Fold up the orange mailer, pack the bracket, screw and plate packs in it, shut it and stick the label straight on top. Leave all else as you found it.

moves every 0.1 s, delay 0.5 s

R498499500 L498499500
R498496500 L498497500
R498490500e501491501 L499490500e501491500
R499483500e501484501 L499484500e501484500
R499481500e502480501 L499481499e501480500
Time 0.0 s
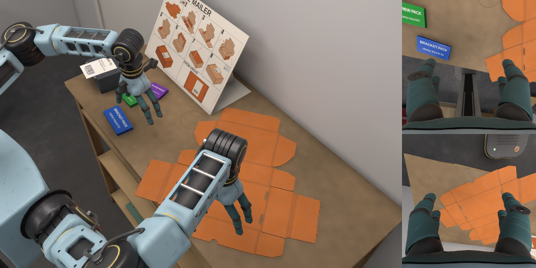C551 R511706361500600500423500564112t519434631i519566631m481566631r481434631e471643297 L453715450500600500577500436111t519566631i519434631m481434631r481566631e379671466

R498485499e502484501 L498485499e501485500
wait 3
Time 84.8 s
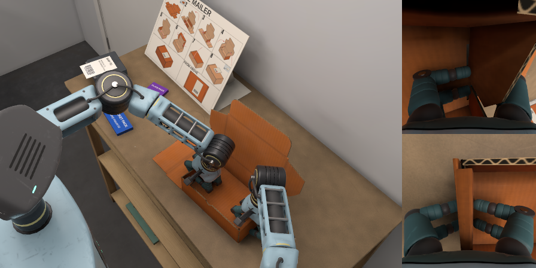C551 R534758374490599492432499573012t519486606i519514606m481514606r481486606e532689304 L498759417477594525435466568000t519508608i519496604m481496604r481508607e445679427

R498515499
hold
Rt500502499m500499499r500503499
hold
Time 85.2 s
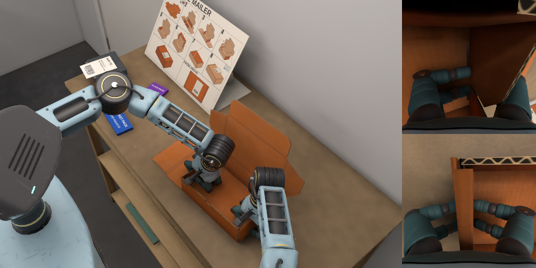C551 R535758374491599493432499573011t519486606i519514606m481514606r481487606e532690304 L498759417477594525435466568000t519508608i519496604m481496604r481508607e445679427

hold
R498504500t500499499i500503501m500502500r500501499
R498494500t500496499i500506501m500505500r500497499
R498492502t500494500i500507502m500507501r500494501
R498493503t500493501i500507502m500509502r500491502
R499496503500500499500t500495502i500505502m500508502r500491503
R499498502t500495502i500505502m500509502r500493503
R500499502501500498500m500507502
R500499503t500497502i500503502m500508503r500497502
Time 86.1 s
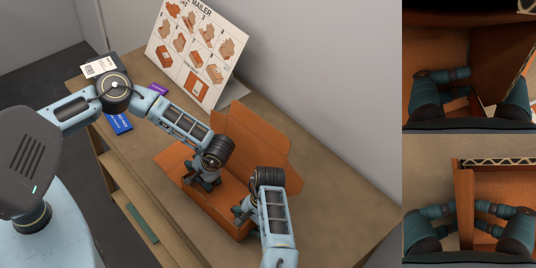C551 R534757374489599491432499573018t519483607i519517606m481517607r481485606e532689304 L498759417476594525435466568000t519508608i519496604m481497604r481508607e445678427

R500500503501500498500m500508503
R500500503r500499501
R500500502501500499500
hold
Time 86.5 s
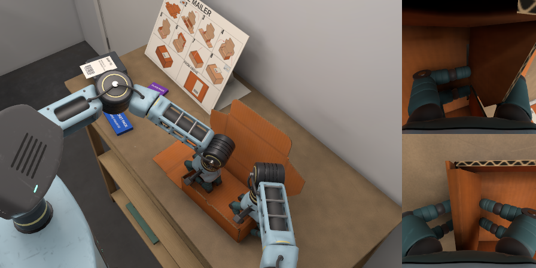C551 R534755375490599491432499573031t519476609i519524609m481525609r481476609e532688305 L498759417476594525435466568000t519508608i519496604m481497604r481508607e445678427

hold
hold
Rt500502499i500498499m500499499r500503499
R501501500499500501500t500505498i500492497m500492497r500508497
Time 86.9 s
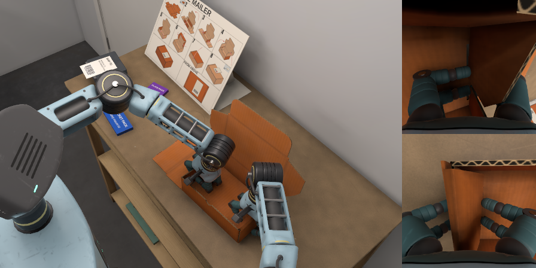C551 R534755375492599492432500573036t519474611i519526610m481528612r481474611e532688305 L498759417476594525435466568000t519508608i519496604m481497604r481508607e445678427

R501501499t500509495i500486493m500485493r500514493
R501501498499500502500t500509495i500486492m500484492r500514492
Ri500489493m500487493
R500500499499500501500t500499501i500502503m500501501r500500501
R499499499498500501500t500501499i500501503m500500501r500503499
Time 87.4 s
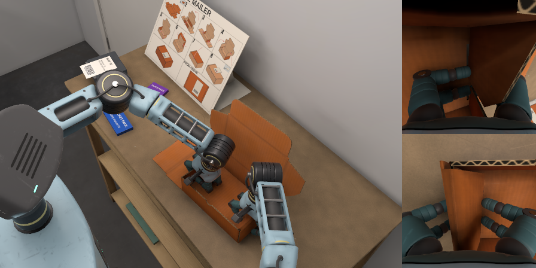C551 R534755375492599493432500573034t519475610i519525610m481528612r481475610e532688305 L498759417476594525435466568000t519508608i519496604m481497604r481508607e445678427

R499499499t500504498i500497499m500495497r500507496
R500500498498500501500t500508495i500489493m500488492r500513491
R500500498t500508495i500488492m500488491r500514490
R500500499499499501500t500508495i500491495m500490495r500513492
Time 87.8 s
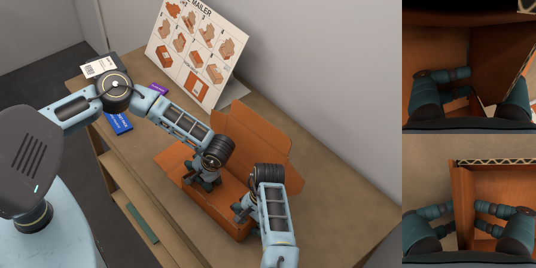C551 R534755374490599492432499573013t519483607i519512603m481513605r481484606e532688304 L498759417477594525435466568000t519508608i519496604m481497604r481508607e445678428

Rt500504498i500496500m500496500r500508497
R499502501t500502499i500499502m500499502r500505499
R499505501t500500501i500501502m500501502r500503499
R499508501t500499501i500502502m500502503r500502500
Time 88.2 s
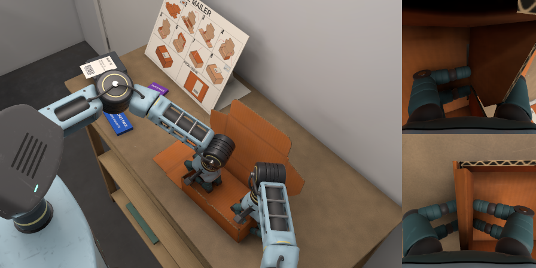C551 R534755374489599490432500573006t519486606i519509603m481509604r481488605e532688305 L498759417477594525435466568000t519508608i519496604m481497604r481508607e445678428

R499510501t500499501i500502502m500503503r500501500
R499512501t500498501i500502502r500500501
R499511501i500502501m500502501r500499501
Rt500498501r500499501
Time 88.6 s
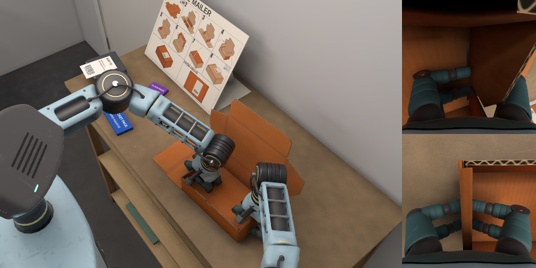C551 R534755373489599489432500573005t519488606i519509605m481509605r481488607e532688305 L498759417477594525435466568000t519508608i519496604m481497604r481508607e445678427

Rm500501500
R499508500499500501500i500501501m500501500r500499501
Rt500500501i500503501m500503501r500498501
Ri500504501m500503501r500498501
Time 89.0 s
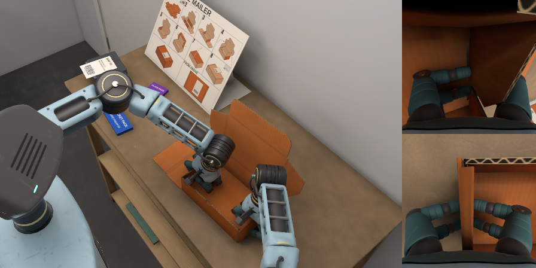C551 R534757373489599490432500573009t519486608i519512608m481512608r481487607e532689305 L498759417477594525435466568000t519508608i519496604m481496604r481508607e445678427

Ri500503501m500503501r500498501
Rr500499500
Ri500500501
Ri500499500
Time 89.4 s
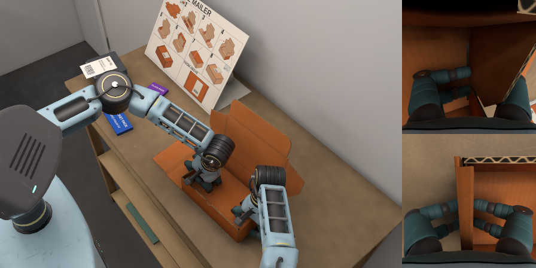C551 R534757374489599491432499573013t519484609i519514608m481514609r481485609e532689305 L498759417477594525435466568000t519508608i519496604m481496604r481508607e445678427

Rt500505500i500495500r500505500
Rm500500501
Rt500500499i500500499r500505500
Rt500502498i500496497m500496498r500503498
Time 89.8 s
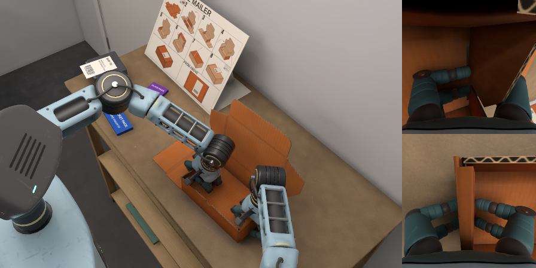C551 R534757374489599491432499573015t519485609i519516610m481516609r481484609e532690305 L498759417477594525435466568000t519508608i519496604m481496604r481508607e445678427

Rt500507494i500489492m500489493r500509492
Rt500511492i500483487m500484488r500515487
R499507500t500511491m500486488r500516486
Rt500510492i500489491m500490492
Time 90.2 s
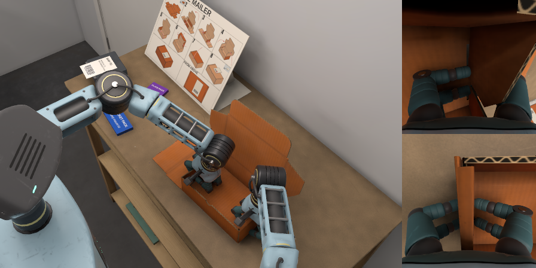C551 R535757374489599491432499573010t519487610i519514610m481516609r481487610e532689304 L498759417477594525435466568000t519508608i519496604m481496604r481508607e445678427

hold
hold
R499507500
hold
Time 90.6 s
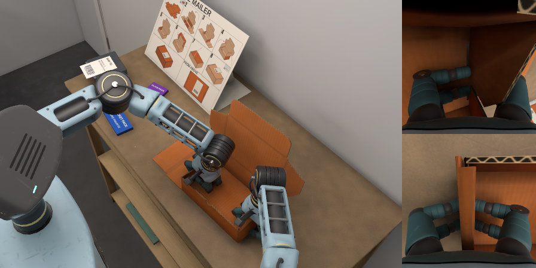C551 R535758373490599491432500573003t519489607i519509607m481509605r481489608e532690304 L498759417477594525435466568000t519508608i519496604m481496604r481508607e445678427

hold
R499509500
R499511500
R499514500
R499516500i500488489
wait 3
Rt500505497i500494495m500495496r500508494
Rt500500501i500500501m500500499r500499500
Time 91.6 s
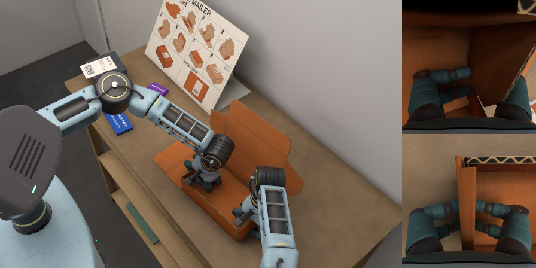C551 R535758373490599491432499573003t519490607i519509606m481509605r481490607e532690304 L498759417477594525435466568000t519508608i519496604m481496604r481508607e445679427

R498516501t500498500i500502500m500502500r500498500
Rt500496500i500503500m500503500r500496500
hold
Ri500502500m500502500
hold
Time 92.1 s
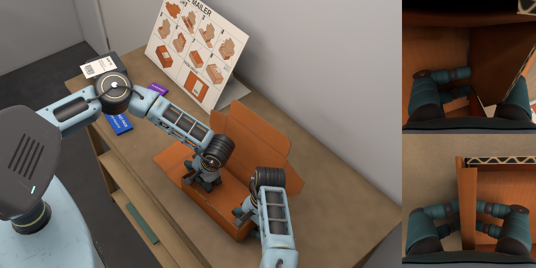C551 R535758373490599492432499573003t519489607i519509606m481509605r481489608e532690304 L498759417477594525435466568000t519508608i519496604m481496604r481508607e445679427

hold
hold
hold
hold
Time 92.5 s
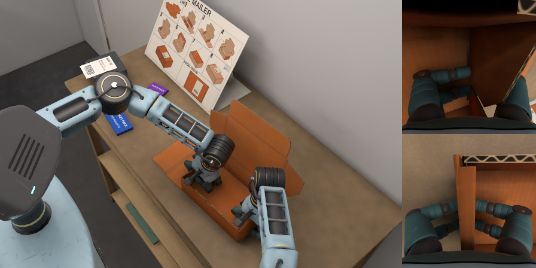C551 R535758374490599493432498573010t519485607i519512606m481512605r481485608e532690304 L498759417477594525435466568000t519508608i519496604m481496604r481508607e445679427

hold
R498504500t500497501i500505501m500504502r500497501
R497494500t500494501i500507502m500507503r500494501
R498492501i500507502m500507503
R498493503498500500500t500494501i500507502m500507502r500494501
R499496503500500499500i500505501m500506502
R499498503t500496501i500505501m500506501r500496501
R500499503501500498500m500505501
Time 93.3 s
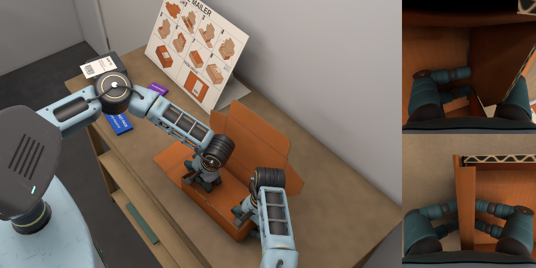C551 R534758374489599492432499573017t519482608i519516607m481516607r481483608e532690304 L498759417476594525435466568000t519508608i519496604m481496604r481508607e445679427

R500500503501500498500t500497502i500503502m500505502r500497502
R500500503501500498500m500504502
R500500503501500499500t500499501i500502501r500498501
R500500502501500499500m500503501
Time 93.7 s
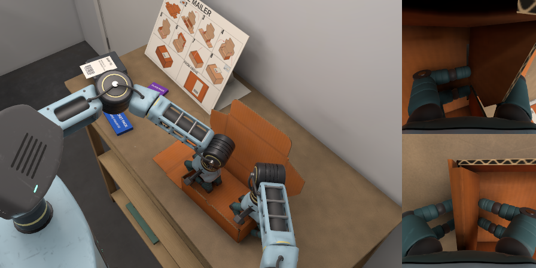C551 R534756374489599491432499573029t519477609i519522609m481523609r481477609e532689305 L498759417477594525435466568000t519508608i519496604m481496604r481508607e445678427

hold
hold
Rm500502500
Rm500502499
